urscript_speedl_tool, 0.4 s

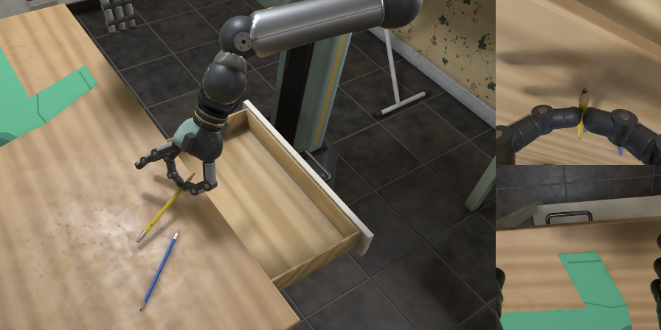R -257 677 1038, 0 100 0, 55 0 -83, 126, tips 0 -75 145, 23 74 147, 0 74 147, -23 74 147. L -64 807 647, -31 90 -30, 81 8 -58, 0, tips 0 13 129, 23 -92 138, 0 -5 132, -23 -89 140. Camera 1709, 6 75 66, 100 -8 0

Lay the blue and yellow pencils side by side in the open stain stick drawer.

speedl(in_tool([0.000, 0.001, 0.000, 0.00, 0.00, 0.00]), a=5) # right
rq_move(0) # right
set_thumb([0.000, 0.000, 0.000]) # right
set_index([0.000, 0.000, 0.000]) # right
set_middle([0.000, 0.000, 0.000]) # right
set_ring([0.000, 0.000, 0.000]) # right
speedl(in_tool([0.166, 0.046, -0.080, -0.40, -0.02, -0.85]), a=5) # left
rq_move(255) # left
set_thumb([0.000, 0.000, -0.002]) # left
set_index([0.000, 0.002, 0.004]) # left
set_middle([0.000, 0.000, 0.000]) # left
set_ring([0.000, 0.010, 0.005]) # left
